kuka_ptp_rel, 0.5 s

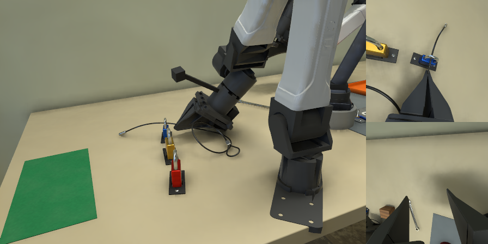R joints 32 -52 141 67 96 -118, 238 -256 122, 41 12 -91, -45 -84 -31, 75. L joints 49 -5 151 14 125 -103, 333 191 28, 62 16 -77, 49 -84 23, 1. Camera 67 729 280, 40 -84 -38, -91 -41 -6

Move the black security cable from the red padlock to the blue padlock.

L: PTP_REL {A1 -1.59, A2 -0.77, A3 1.37, A4 -2.78, A5 -1.27, A6 -3.90}
L: GRIP(0.0)
